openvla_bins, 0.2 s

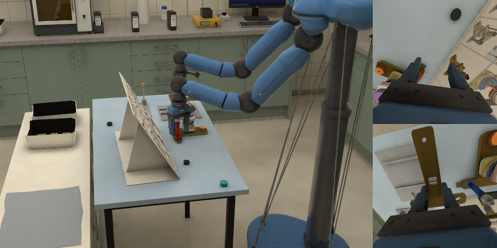R -32 -136 2530, 0 90 43, 19 42 -89, 36. L -33 29 2202, 1 91 42, -85 23 -48, 67. Base. Camera 1065, 0 -91 -42

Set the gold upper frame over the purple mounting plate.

131 122 93 128 128 128 69 128 128 128 128 128 128 182 128 128 128
